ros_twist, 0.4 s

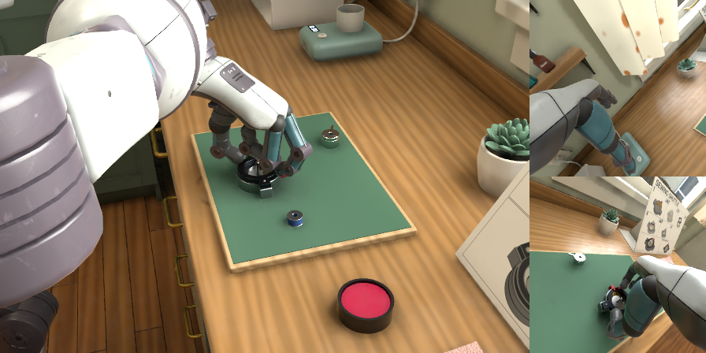R 639 27 31, 1 3 -100, 91 -42 0, 31, tips 24 23 135, 24 92 135, 9 56 78. L 754 415 296, 0 0 -100, -100 0 0, 119, tips 22 14 152, 30 -130 154, 6 -130 154. Camera 724 -636 491, -9 81 -58, 100 9 -4

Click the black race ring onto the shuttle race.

right_twist: {linear: {x: 0.000, y: 0.000, z: 0.023}, angular: {x: 0.00, y: 0.00, z: 0.00}}
right_gripper: {position: 0.015}
right_thumb: {thumb_x: 0.000, thumb_y: 0.000, thumb_z: 0.000}
right_index: {index_x: 0.000, index_y: 0.000, index_z: 0.000}
right_middle: {middle_x: 0.000, middle_y: 0.000, middle_z: 0.000}
left_twist: {linear: {x: 0.000, y: 0.000, z: 0.000}, angular: {x: 0.00, y: 0.00, z: 0.00}}
left_gripper: {position: 0.119}
left_thumb: {thumb_x: 0.000, thumb_y: 0.000, thumb_z: 0.000}
left_index: {index_x: 0.000, index_y: 0.000, index_z: 0.000}
left_middle: {middle_x: 0.000, middle_y: 0.000, middle_z: 0.000}
